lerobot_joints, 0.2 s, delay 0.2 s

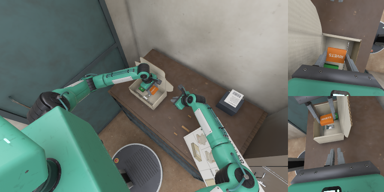R joints 69 14 -96 74 106 -45 -55, 594 108 152, -12 63 -77, 98 17 -1, 10. L joints 25 40 -34 106 51 -91 -44, 544 262 145, 11 -16 -98, -98 -15 -8, 59. Torso joints 868. Base. Camera 291 -153 1004, 18 43 -88, 78 -61 -14
{"right_j1.pos": 68.8, "right_j2.pos": 14.4, "right_j3.pos": -96.1, "right_j4.pos": 73.8, "right_j5.pos": 106.0, "right_j6.pos": -45.1, "right_j7.pos": -54.7, "right_grip.pos": 9, "left_j1.pos": 24.6, "left_j2.pos": 40.4, "left_j3.pos": -34.0, "left_j4.pos": 105.6, "left_j5.pos": 51.1, "left_j6.pos": -90.9, "left_j7.pos": -44.5, "left_grip.pos": 54, "t1.pos": 867.6, "forward.pos": 0.0, "left.pos": 0.0, "turn_left.pos": 0.0}

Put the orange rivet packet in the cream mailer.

{"right_j1.pos": 68.8, "right_j2.pos": 14.4, "right_j3.pos": -96.1, "right_j4.pos": 73.8, "right_j5.pos": 106.0, "right_j6.pos": -45.1, "right_j7.pos": -54.8, "right_grip.pos": 9, "left_j1.pos": 25.0, "left_j2.pos": 39.8, "left_j3.pos": -34.3, "left_j4.pos": 105.1, "left_j5.pos": 50.7, "left_j6.pos": -90.8, "left_j7.pos": -44.3, "left_grip.pos": 51, "t1.pos": 867.5, "forward.pos": 0.0, "left.pos": 0.0, "turn_left.pos": 0.0}
